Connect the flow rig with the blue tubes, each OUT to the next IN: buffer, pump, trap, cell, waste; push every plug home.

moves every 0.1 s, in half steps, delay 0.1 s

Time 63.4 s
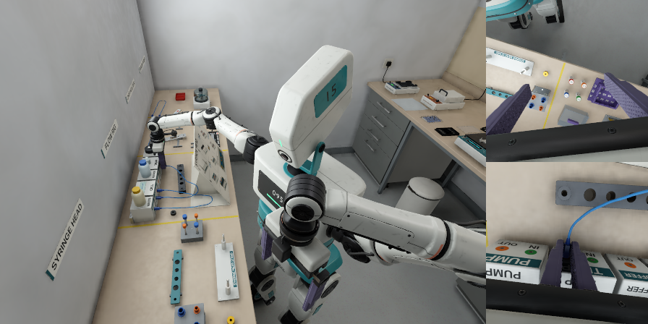C539 R394740526500600499514499401020e467657516 L526650324500600500557500418128e597596305

hold
hold
R502486499
R503458501
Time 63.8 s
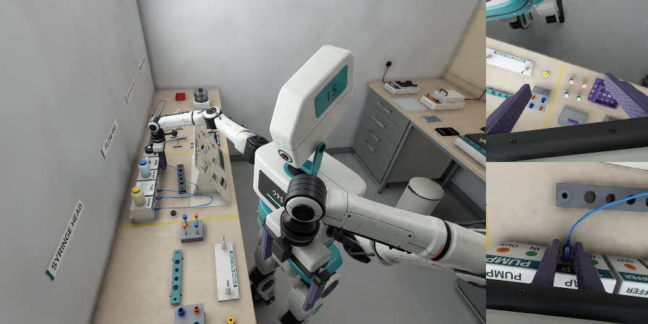C539 R395740526500600500514500401026e468657516 L526650324500600500557500418128e597596305

R509434495500506500500
R516420483499518498500
R524418474499528498500
R532422464500534500500e528518516
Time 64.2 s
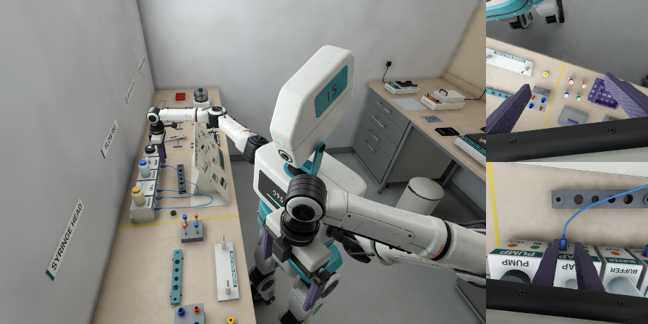C539 R397725524500600499505499400026e472657519 L526650324500600500557500418128e597596305

R540428457502536499500
R542430454499538498500
R542430454499538498500
R543430451499536498500
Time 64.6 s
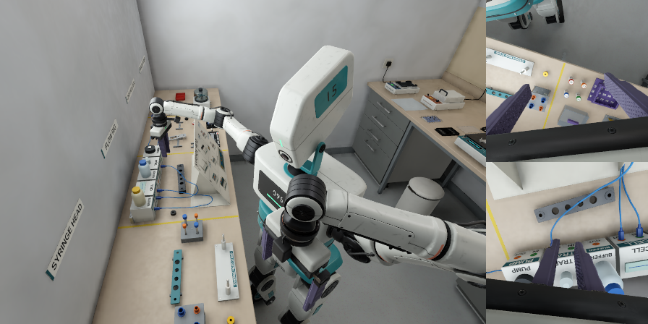C539 R406708515499600500478500403026e478661522 L526650324500600500557500418128e597596305

R539436453499534498500
R533446461498530497500e502482503
R529452466498526497500e506468506
R529454466499524498500e510458505 Le502500499
